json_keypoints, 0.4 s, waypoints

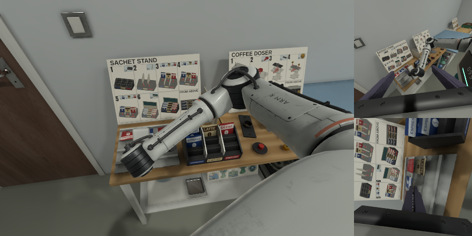R 528 -150 68, 68 -29 -68, -60 31 -74, 3. L 333 83 462, 34 -78 -53, -90 -43 7, 128. Base. Camera 139 -44 569, 60 -39 -70, -54 -84 0
{"right": {"points": [446.4, -114.7, 149.3, 534.6, -153.2, 76.7, 520.6, -146.0, 59.6]}, "left": {"points": [292.3, 175.8, 526.4, 266.2, 50.5, 467.4, 399.1, 114.8, 457.5]}, "base": [0.0, 0.0, 0.000]}

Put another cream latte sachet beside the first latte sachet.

{"right": {"points": [432.3, -158.3, 215.9, 502.5, -198.5, 126.3, 493.1, -177.6, 113.4]}, "left": {"points": [292.2, 175.7, 526.5, 266.1, 50.4, 467.4, 399.0, 114.7, 457.5]}}
